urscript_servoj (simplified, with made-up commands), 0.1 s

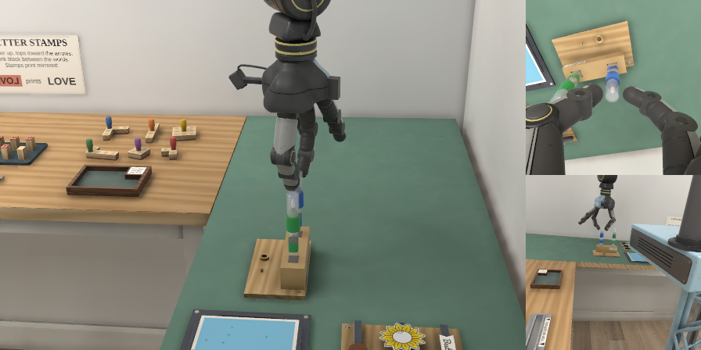R joints -10 36 5 104 -5 40 -45, 697 154 161, 0 0 -100, 46 89 0, 24, tips 0 -25 176, 30 124 157, 0 22 178, -30 125 157. Torso joints 530. Camera 572 -835 630, 7 90 -43, 100 -9 -3
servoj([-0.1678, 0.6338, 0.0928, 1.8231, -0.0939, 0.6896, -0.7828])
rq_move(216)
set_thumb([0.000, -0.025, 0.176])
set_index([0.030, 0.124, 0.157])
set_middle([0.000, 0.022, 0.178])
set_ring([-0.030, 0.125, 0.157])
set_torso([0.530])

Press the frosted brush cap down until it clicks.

rq_move(231)
set_thumb([0.000, -0.020, 0.176])
set_index([0.030, 0.124, 0.156])
set_middle([0.000, 0.017, 0.178])
